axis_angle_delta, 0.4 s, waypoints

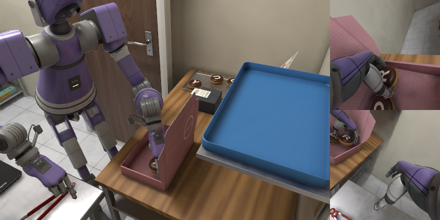R 431 -267 155, 0 0 -100, 94 34 0, 58, tips 15 -3 125, 15 97 125, 6 43 74, -10 40 66. L 510 58 64, 0 0 -100, -91 41 0, 66, tips 15 -6 124, 24 -87 125, 7 -88 125, -10 -42 60. Base. Camera 1008 -324 818, -60 51 -62, 68 73 -4

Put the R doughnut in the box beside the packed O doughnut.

right position: 0.0 0.0 0.0; gripper: 5.8; thumb: 0.0 0.1 0.0; index: 0.0 -0.1 0.0; middle: 0.0 0.0 0.0; ring: 0.0 0.0 -0.1
left position: 0.0 0.0 -3.5; rotation: -0.52 -0.74 0.42 0.1; gripper: 5.2; thumb: 0.0 -0.5 0.0; index: -0.1 0.2 0.0; middle: 0.0 0.1 0.0; ring: 0.0 0.0 0.0
base: 0.0 0.0 0.0
